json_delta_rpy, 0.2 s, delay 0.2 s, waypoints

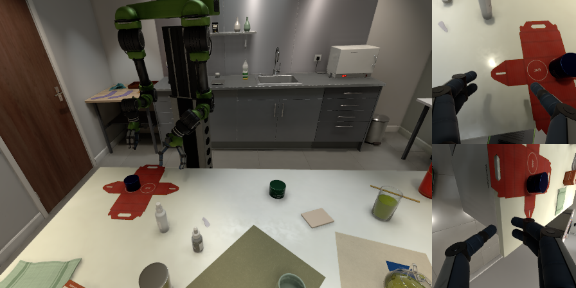R 384 -85 998, 60 26 -76, 70 30 65, 25, tips 0 -21 145, 12 21 147, -12 21 147. L 472 247 1014, 52 9 -85, 17 -99 0, 91, tips 0 55 145, 12 -54 147, -12 -54 147. Base. Camera 1136 829 1605, -77 -39 -50, -43 90 -5

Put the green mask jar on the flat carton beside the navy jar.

{"right": {"position": {"x": -0.1, "y": 0.5, "z": 0.1}, "rotation": {"roll": -0.2, "pitch": -0.4, "yaw": 0.1}, "thumb": {"thumb_x": 0.0, "thumb_y": 0.2, "thumb_z": -0.4}, "index": {"index_x": 0.0, "index_y": -0.1, "index_z": -0.5}, "middle": {"middle_x": 0.0, "middle_y": -0.1, "middle_z": -0.5}}, "left": {"position": {"x": -28.7, "y": 79.6, "z": 0.5}, "rotation": {"roll": 0.4, "pitch": 0.3, "yaw": 7.5}, "grip": 0.73, "thumb": {"thumb_x": 0.0, "thumb_y": -0.2, "thumb_z": -0.1}, "index": {"index_x": 0.0, "index_y": 0.2, "index_z": -0.1}, "middle": {"middle_x": 0.0, "middle_y": -0.8, "middle_z": -0.1}}, "base": {"forward": -0.5, "left": 0.0, "turn_left": 0.0}}
